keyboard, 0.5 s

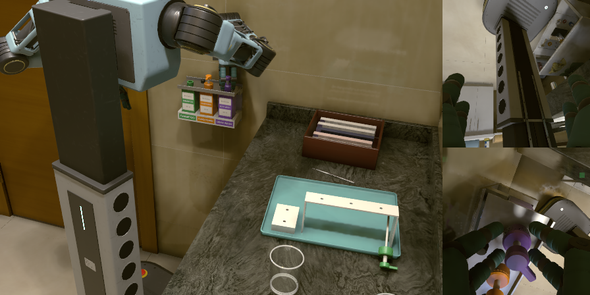R 29 695 1632, -1 100 0, 7 0 -100, 27, tips 18 -22 131, 19 22 131, -19 22 131, -19 -22 131. L -369 720 1489, 7 83 -56, 99 -13 -7, 112, tips 19 66 131, 19 -66 131, -19 -66 131, -19 66 131. Base. Camera 1644, 1 51 86, 100 -1 0

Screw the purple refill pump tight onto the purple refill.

R> r1 s1 x13 thumb 0 5 0 index 0 -10 0 middle 0 -5 0 ring 0 5 0
